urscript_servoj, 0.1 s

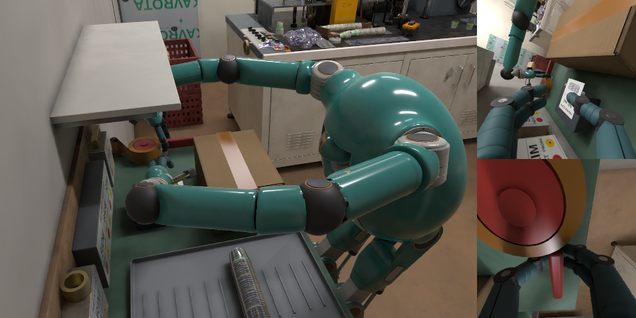R joints 103 57 -77 43 98 -101 99, 601 -381 39, -25 0 -97, 0 -100 0, 16, tips 0 -18 145, 12 15 147, -12 15 147. L joints 112 52 -87 54 -12 78 113, 607 52 197, -22 -88 -42, -28 47 -84, 30, tips 0 24 145, 12 -23 146, -12 -23 147. Torso joints 409. Base. Camera 617 787 727, -20 -81 -56, -97 24 0
servoj([1.7982, 1.0021, -1.3517, 0.7508, 1.7115, -1.7659, 1.7209]) # right
rq_move(223) # right
set_thumb([0.000, -0.018, 0.145]) # right
set_index([0.012, 0.015, 0.147]) # right
set_middle([-0.012, 0.015, 0.147]) # right
servoj([1.9593, 0.9148, -1.5146, 0.9381, -0.2106, 1.3629, 1.9747]) # left
rq_move(195) # left
set_thumb([0.000, 0.024, 0.145]) # left
set_index([0.012, -0.023, 0.146]) # left
set_middle([-0.012, -0.023, 0.147]) # left
set_torso([0.409])
set_base([0.000, 0.000, 0.0000])

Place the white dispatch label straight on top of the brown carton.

servoj([1.7961, 0.9993, -1.3508, 0.7411, 1.7128, -1.7662, 1.7144]) # right
rq_move(252) # right
set_thumb([0.000, -0.011, 0.142]) # right
set_index([0.012, 0.010, 0.145]) # right
set_middle([-0.012, 0.009, 0.145]) # right
servoj([1.9189, 0.9246, -1.5134, 0.9844, -0.2177, 1.3214, 1.9455]) # left
set_thumb([0.000, 0.024, 0.146]) # left
